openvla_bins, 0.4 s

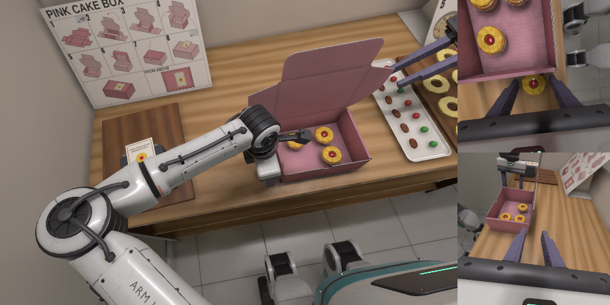R 422 -191 557, -76 37 53, -16 -90 40, 35. L 109 49 635, 22 37 90, 17 90 -41, 72. Base. Camera 627, -8 -40 -91

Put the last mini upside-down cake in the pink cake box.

128 128 128 128 128 128 71 128 128 128 128 128 128 96 128 128 128
